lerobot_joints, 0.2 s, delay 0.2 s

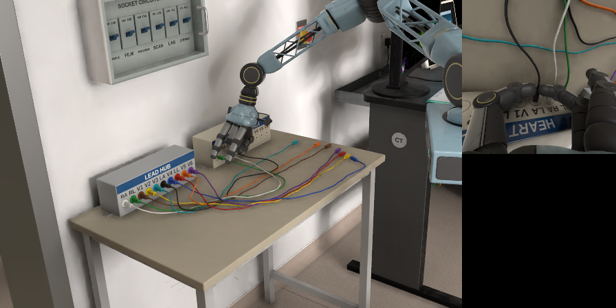R joints 61 71 55 88 -52 44 -67, 775 -275 36, 20 23 -95, 27 92 28, 2, tips 0 -17 158, 30 97 176, 0 9 159, -30 95 177. Torso joints 571. Base. Camera 260 1490 799, 27 -88 -38, -96 -27 -6
{"j1.pos": 60.7, "j2.pos": 70.9, "j3.pos": 54.7, "j4.pos": 88.4, "j5.pos": -51.7, "j6.pos": 43.8, "j7.pos": -67.2, "grip.pos": 1, "thumb_x.pos": 0.0, "thumb_y.pos": -16.9, "thumb_z.pos": 157.8, "index_x.pos": 30.3, "index_y.pos": 97.3, "index_z.pos": 175.6, "middle_x.pos": 0.0, "middle_y.pos": 8.6, "middle_z.pos": 159.3, "ring_x.pos": -30.3, "ring_y.pos": 94.9, "ring_z.pos": 176.5, "t1.pos": 571.5, "forward.pos": 0.0, "left.pos": 0.0, "turn_left.pos": 0.0}

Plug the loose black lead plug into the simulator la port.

{"j1.pos": 60.9, "j2.pos": 70.2, "j3.pos": 54.5, "j4.pos": 89.7, "j5.pos": -51.9, "j6.pos": 42.8, "j7.pos": -66.5, "grip.pos": 0, "thumb_x.pos": 0.0, "thumb_y.pos": -8.6, "thumb_z.pos": 152.8, "index_x.pos": 30.3, "index_y.pos": 96.9, "index_z.pos": 175.8, "middle_x.pos": 0.0, "middle_y.pos": -3.4, "middle_z.pos": 152.2, "ring_x.pos": -30.3, "ring_y.pos": 94.7, "ring_z.pos": 176.6, "t1.pos": 571.3, "forward.pos": 0.6, "left.pos": 0.0, "turn_left.pos": 0.0}
